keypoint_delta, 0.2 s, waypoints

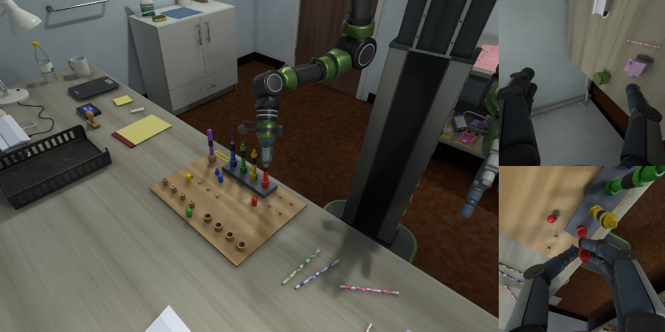R 48 633 767, 2 100 2, 8 -2 100, 6, tips 0 -12 145, 12 8 145, -12 13 147. L 366 369 352, -52 51 -69, 31 86 41, 126, tips 0 75 145, 12 -74 147, -12 -74 147. Base. Camera 775, 0 65 76, 100 1 0

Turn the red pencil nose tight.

R502500501487499505506500487t500509497i500498499m500489496 L500500500 B500500500
